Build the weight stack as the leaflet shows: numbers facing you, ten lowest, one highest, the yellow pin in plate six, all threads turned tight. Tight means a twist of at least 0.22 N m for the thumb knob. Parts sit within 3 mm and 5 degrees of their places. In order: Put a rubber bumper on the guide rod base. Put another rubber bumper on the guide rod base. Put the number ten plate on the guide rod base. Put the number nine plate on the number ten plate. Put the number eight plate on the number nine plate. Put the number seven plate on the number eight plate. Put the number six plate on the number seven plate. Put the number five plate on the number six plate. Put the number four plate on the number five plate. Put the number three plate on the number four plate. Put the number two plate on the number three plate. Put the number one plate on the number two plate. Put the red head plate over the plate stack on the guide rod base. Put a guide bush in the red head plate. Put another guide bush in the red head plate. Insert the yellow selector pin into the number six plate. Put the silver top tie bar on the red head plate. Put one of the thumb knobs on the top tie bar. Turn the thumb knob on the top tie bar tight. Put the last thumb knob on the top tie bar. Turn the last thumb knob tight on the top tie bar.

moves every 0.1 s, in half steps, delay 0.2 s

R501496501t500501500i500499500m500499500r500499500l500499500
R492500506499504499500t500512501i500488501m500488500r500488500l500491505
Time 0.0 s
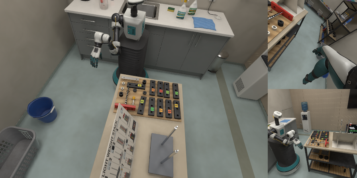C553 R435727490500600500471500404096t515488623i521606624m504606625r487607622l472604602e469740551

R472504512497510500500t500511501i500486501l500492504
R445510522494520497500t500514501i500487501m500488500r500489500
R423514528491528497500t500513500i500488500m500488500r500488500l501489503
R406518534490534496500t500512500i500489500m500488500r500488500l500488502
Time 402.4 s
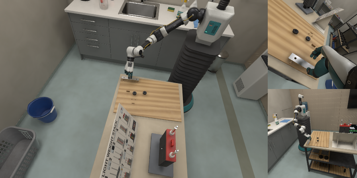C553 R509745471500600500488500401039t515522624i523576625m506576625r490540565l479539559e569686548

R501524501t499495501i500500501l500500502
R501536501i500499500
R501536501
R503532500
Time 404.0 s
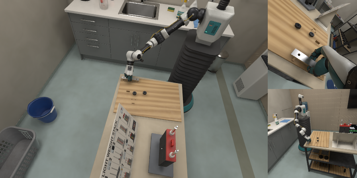C553 R508756471500600500488500401027t515526625i524567626m506568625r490540566l478539560e571689542

Rt500507498i500495498l501500499
Rt501513497i499493498m500498498r500500497l501500497
Rt501516496i499492498m500496498
Rm500495498r500500497l501500497
Ri499492498r500500497l501500497
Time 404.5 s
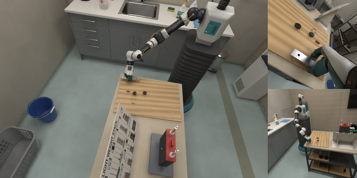C553 R508756471500600500488500401024t515526624i524565625m506566625r490540565l479539559e571689542

Rr500500497
Rr500500497l500500498
Rr500500497l500500498
R503492500
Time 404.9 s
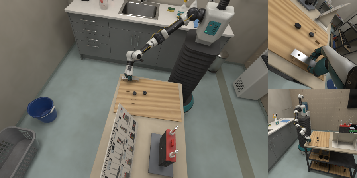C553 R508756471500600500488500401024t515527624i524565625m506566625r490540561l480539555e571689542

R503478500r500501498l500501498
R503456500
R504432493501504501500
R507414482503508500500t502513497r499501499l500501499
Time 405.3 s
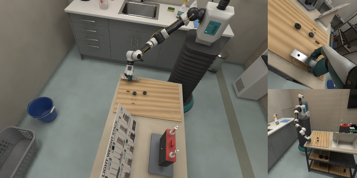C553 R508755471500600500488500401024t515527624i524565625m506566625r491540558l479540553e571689543

R514404460503516497500
R522402443503524497500
R529406430504532499500r500501499l500501499
R533412429504536499500
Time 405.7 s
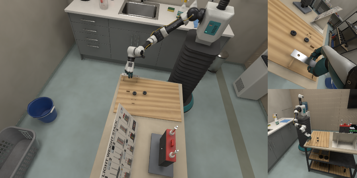C553 R509740468501600501483501402024t515527624i524565625m506566625r490541557l479541551e569687546

R537414427504538499500
R540414430503540500500
R543416433501540501500
R544416434501540501500
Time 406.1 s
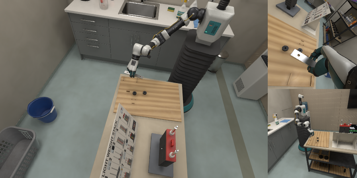C553 R515722453503600504459504409024t515527624i524565625m506566625r490542556l478542551e573689534

R546418436501538501500
R547416437500538500500
R549420441500538500500
R549418441501540501500
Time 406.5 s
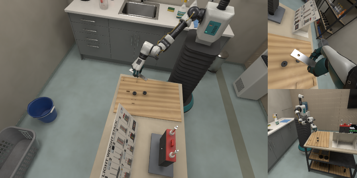C553 R524706439503600503435505424024t515527624i524565625m506566625r490542556l478542551e582689514

R549418444501540501500t503514497m500494498r500501500
R552418444500540503500
R552418447500538503500
R554418447500538503500
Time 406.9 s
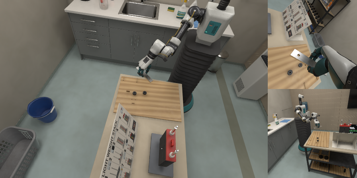C553 R533690427504600502417505445024t515527624i524565625m506566625r490542556l478542551e592681494

R553416448500538503500
R553420451499536504500
R549428458499532504500
R541442467499528504500
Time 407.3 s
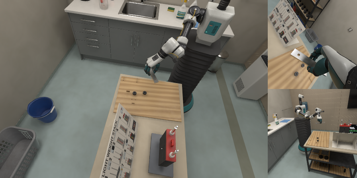C553 R543674416503600501405503470023t516527625i524565625m506566625r490543556l478542551e603668479

R529456478500520503500
R521468487500512503500
R513484496499506501500
hold
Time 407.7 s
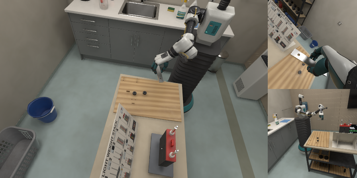C553 R551662408500600500401500489023t516527625i524565625m506566625r490543556l478542551e609654472

hold
hold
hold
hold
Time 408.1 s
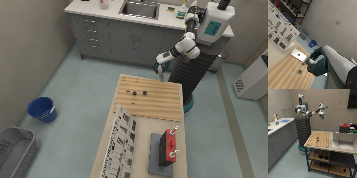C553 R552660407500600500400500492023t516527625i524565625m506566625r490543556l478542551e610652471

hold
B500501500
B501509498
B504523495
B507538491
Rt501514496 B509549489
B510556487
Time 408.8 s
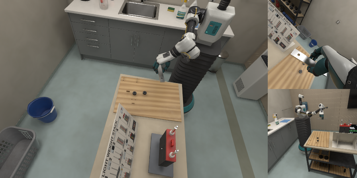C553 R553661407500600500400500493023t516527625i524565625m506566625r490543556l478542551e613652469

B510559487
B510557487
B508549489
B506538491
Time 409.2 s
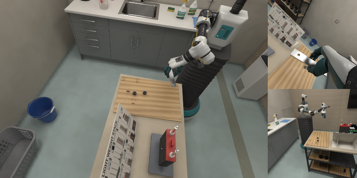C553 R571660398499600500400499496023t516527624i524565625m506566625r490543556l478542551e631652459

B504524495
hold
B503502499
B507503498
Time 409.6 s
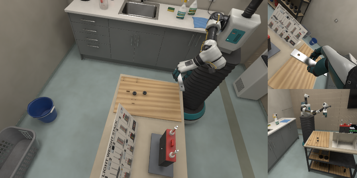C553 R582660392499600500400499499023t516527624i524565625m506566625r490543556l478542551e642653452

B513507497
B518510496
B522513495
B526516494
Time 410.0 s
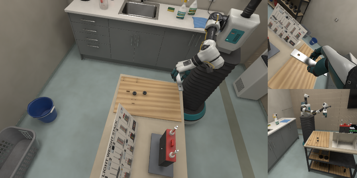C553 R579661392500600499400500500023t516527624i524565625m506566625r490543556l478542551e642652449

B531518494
B535519493
B537520492
B540522490
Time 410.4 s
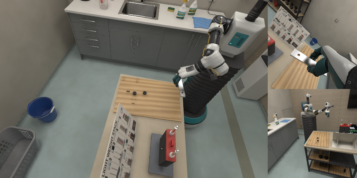C553 R580660380500600500400500501023t516527624i524565625m506566625r490543556l478542551e643652438

B543524490
B546526490
B547527490
B548527489
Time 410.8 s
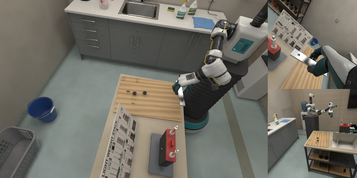C553 R577660365500600500400500504023t516527624i524565625m506566625r490543556l478542551e642652421

B549527489
B548527489
B548527489
B546526490
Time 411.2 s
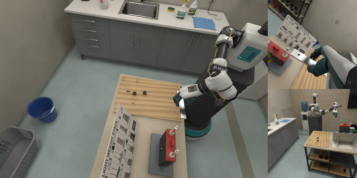C553 R575661345500600500400500507023t516527624i524565625m506566625r490543556l478542551e641652400

B545525491
B543524491
B541523491
B538521491
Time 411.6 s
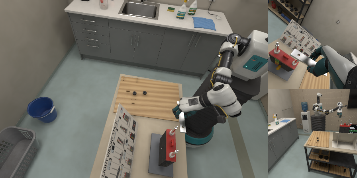C553 R571661327500600500400500510023t516527624i524565625m506566625r490543556l478542551e639652380

B534519492
B530517493
B526515494
B522512495
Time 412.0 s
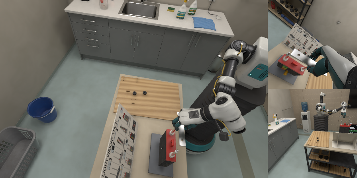C553 R567661312500600500401500512023t516527624i524565625m506566625r490543556l478542551e637653364

B518510496
B513507497
B508505499
hold
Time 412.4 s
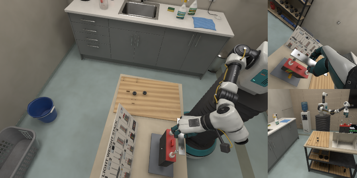C553 R565660304500600500401500514023t516527624i524565625m506566625r490543556l478542551e635653354

hold
hold
hold
hold
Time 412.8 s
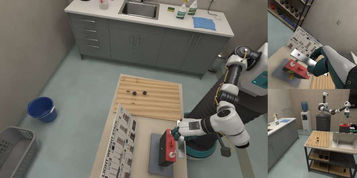C553 R565660302500600500401500514023t516527624i524565625m506566625r490543556l478542551e635653351

R504500499
R506512506
R506528514500502500500
R506534517
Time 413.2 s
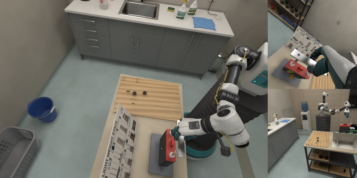C553 R565661302500600500401500514023t516527624i524565625m506566625r490543556l478542551e635653351

R506526514500502500500
R506514508500502500500
Rt500514496i499493498m499494497
hold
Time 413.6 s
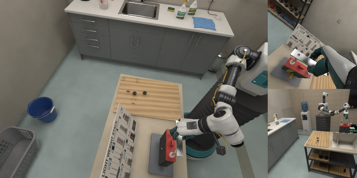C553 R566667305500600500401500515023t516527624i524565625m506566625r490543556l478542551e636659353

R503494500
hold
R503496503
R503498503497500503500
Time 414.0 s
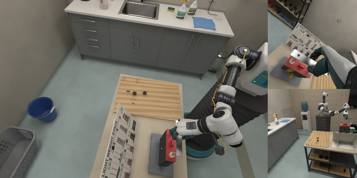C553 R566668305500600500401500516023t515527624i524565625m506566624r490543556l478542551e636660353

R503498503
R503500503499500504500
R503500503499500504500
R504500501
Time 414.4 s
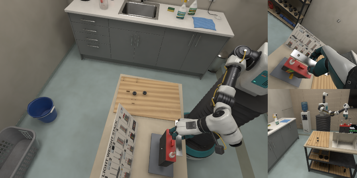C553 R566668305499600499401499516023t514527624i524565625m506566624r490543556l478542551e636661354

R504500501
R504502501
R504504501
R504502501
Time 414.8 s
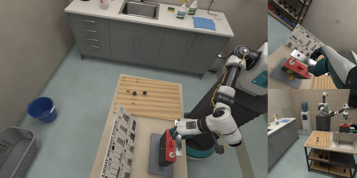C553 R565669305497600498401497516023t514527624i524565625m506566624r490543556l478542551e637663354

R504502501
hold
R503496500
Rt502514497i499493499
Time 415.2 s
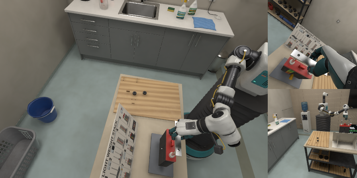C553 R566671305497600498401498516023t515527624i524565625m506566624r490543556l478542551e637664354

hold
hold
R504504501
R503514500500502500500
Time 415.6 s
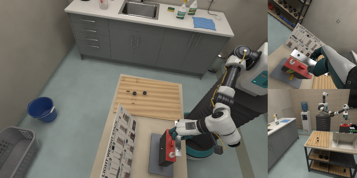C553 R565671305497600498401498516023t515527624i524565626m506566624r490543556l478542551e637664354

R503520500
R503514500
R503508500
hold
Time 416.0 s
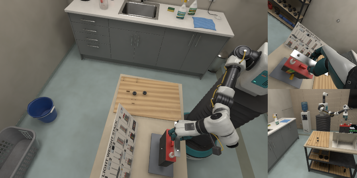C553 R565674305497600498401498517023t515527625i524565626m506566624r490543556l478542551e637665355

hold
R504496501
hold
Rt501507498i499496499m500497499
Rt499500500i500499500m500499500
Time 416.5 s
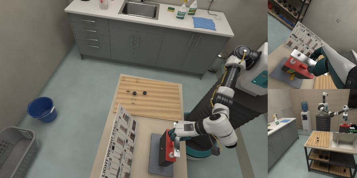C553 R565675305497600498401498517023t515527625i524565626m506566624r490543556l478542551e638666355

Rt500498500i500502500m500502500
Rt500496500i500505500m500504500
Rt500495500i500508500m500507500r500499502l500499501
Rt500497499i500505499m500504500r500500504l501498505
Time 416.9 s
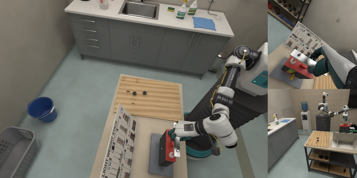C553 R565675305497600498401498517026t515525625i524566626m506567625r490543556l478542551e638666355

Ri500502499m501501500r500498506l500499504
Rt501501500r500499503l501498504
R504488501i500499500r500500502l500499504
R504470501r500500502l500499504
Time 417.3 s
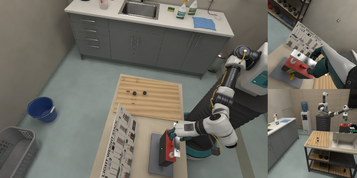C553 R566675305497600498401498517036t514522624i524572625m506572625r490542560l479540554e638666355

R504460501m500500501
R504460501r500500502
R504472501r500500502l501500501
R504484501
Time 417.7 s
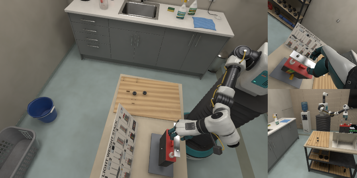C553 R566671305497600498401498517034t515522625i524571625m507571625r490541563l478539559e637664354

Rr500499501
Rr500499501
R503496500
hold
Rt499496500i499505501m499496498
Rt499486501i497516502m499483486
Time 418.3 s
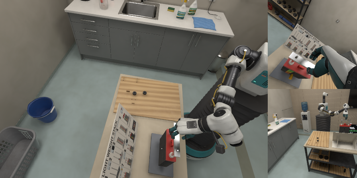C553 R566668305497600498401498517034t515522625i524571625m507571626r490540566l479539560e637662354

Rt500475501i494527500m499476470
Rt501472499i495526498m500478456
Rt501479497i495518496m501489468
hold
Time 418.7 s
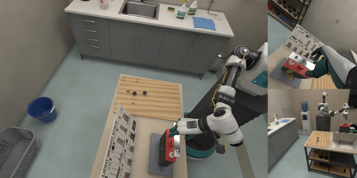C553 R566668305497600498401498517053t515503626i520593627m505549603r490540566l479539560e637662354

Ri498502499m500499494
Ri499503499m500501496
hold
hold
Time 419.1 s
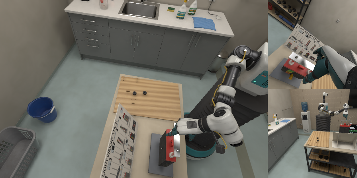C553 R566668305497600498401498517069t515488623i516602625m506543577r490540566l479539560e637662354

hold
hold
R499484516t500510501i500495501
R489472534500502500500t500517501i500489501
R474474564500504500500i500487501
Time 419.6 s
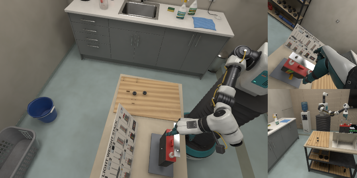C553 R566668305497600498401498517071t515488623i515605624m506544575r490540566l479539560e637662354

R463486587499506499500t500513500i500487500
R456504600499508499500i499487500
R453518602500508500500t500508500i500489500
R453534600501508501500t500506500i500494500
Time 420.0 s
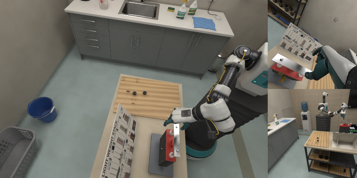C553 R559664319498600498402498520044t515507624i515589625m506544575r490540566l479539560e631664358

R453542597501510501500t499503500m500500499
R457550592501510501500t500507500i500494500m500500498r500500499l500500499
R459554591501510501500t500501500i500497500m500500499r499500500l500501500
R462556591503510500500t500506500i500493500m500500499r500500499l500500499
